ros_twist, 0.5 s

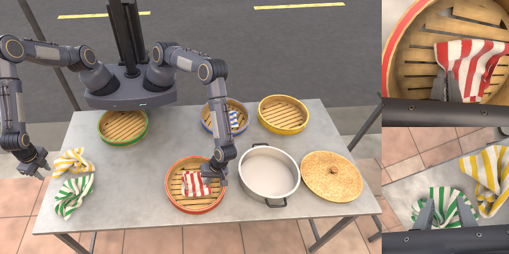R 520 -339 881, -1 -1 -100, -96 28 1, 36. L 563 338 776, 1 -31 -95, 5 -95 31, 3. Base. Camera 1113 254 1796, -65 3 -76, 7 100 -2

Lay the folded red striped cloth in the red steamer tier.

right_twist: {linear: {x: 0.000, y: 0.000, z: 0.000}, angular: {x: 0.00, y: 0.00, z: 0.00}}
right_gripper: {position: 0.036}
left_twist: {linear: {x: 0.000, y: 0.002, z: 0.004}, angular: {x: -0.01, y: -0.01, z: 0.02}}
left_gripper: {position: 0.024}
cmd_vel: {linear: {x: 0.000, y: 0.000}, angular: {z: 0.000}}
